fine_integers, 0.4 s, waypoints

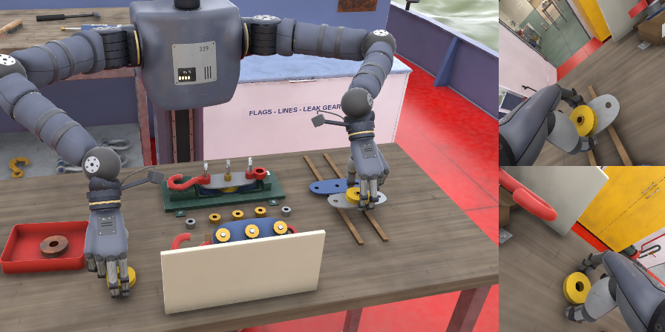R 646 -303 15, 0 0 -100, 99 -14 0, 72, tips 15 3 124, 23 91 126, 6 91 125, -10 40 66, -22 39 60. L 608 257 55, 2 0 -100, -99 11 -2, 54, tips 16 -11 125, 24 -80 125, 6 -80 125, -10 -43 56, -22 -42 51. Base. Camera 1387 -341 734, -78 32 -54, 35 93 4
64571,-30257,1547,23648,20631,16,7230,1525,347,12436,2340,9085,12568,607,9069,12497,-996,4035,6575,-2152,3913,5977,60816,25702,5536,-20871,23324,-200,5394,1604,-1123,12456,2361,-8023,12529,598,-8010,12535,-991,-4294,5616,-2194,-4199,5087,0,0,0

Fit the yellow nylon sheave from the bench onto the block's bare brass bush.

64546,-30264,1591,23647,20628,21,5844,1530,1134,12435,2340,8501,12567,604,8251,12498,-1003,4023,6619,-2139,3903,6008,60788,25689,5650,-20867,23322,-203,3895,1704,-4223,11856,2268,-6444,12335,518,-6550,12230,-1013,-4237,5600,-2144,-4157,5116,4,1,2
